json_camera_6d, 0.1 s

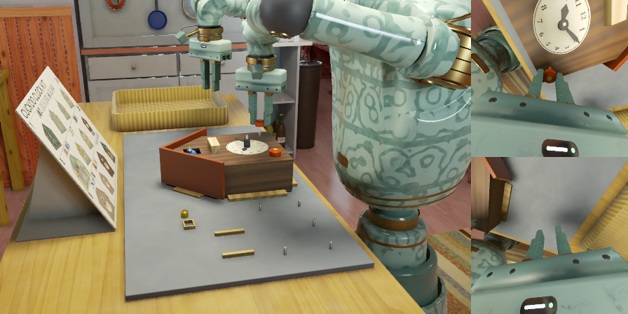R -65 -189 1313, 0 93 37, -76 -24 60, 23. L 60 -89 1181, 1 93 36, -93 -13 36, 25. Base. Camera 475, -1 -93 -36
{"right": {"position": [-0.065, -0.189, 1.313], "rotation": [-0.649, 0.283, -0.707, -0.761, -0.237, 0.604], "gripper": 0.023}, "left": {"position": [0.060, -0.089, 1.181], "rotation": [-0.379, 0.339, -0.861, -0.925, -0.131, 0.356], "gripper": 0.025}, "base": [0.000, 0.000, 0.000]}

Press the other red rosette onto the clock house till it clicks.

{"right": {"position": [-0.065, -0.190, 1.313], "rotation": [-0.649, 0.283, -0.707, -0.761, -0.237, 0.604], "gripper": 0.023}, "left": {"position": [0.059, -0.084, 1.183], "rotation": [-0.380, 0.337, -0.861, -0.925, -0.132, 0.356], "gripper": 0.000}, "base": [0.000, 0.000, 0.000]}
